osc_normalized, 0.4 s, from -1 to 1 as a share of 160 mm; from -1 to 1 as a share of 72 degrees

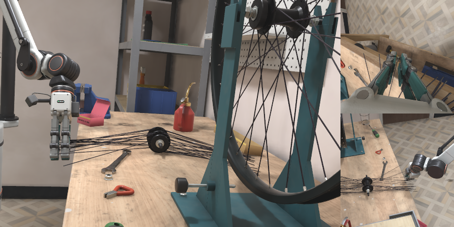R 564 -25 -4, 39 -33 -86, -58 64 -50, 13. Camera 1302 -673 275, -52 84 -15, 84 54 10

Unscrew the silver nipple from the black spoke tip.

[0.015, -0.010, -0.003, 0.342, 0.394, 0.109, 0.78]
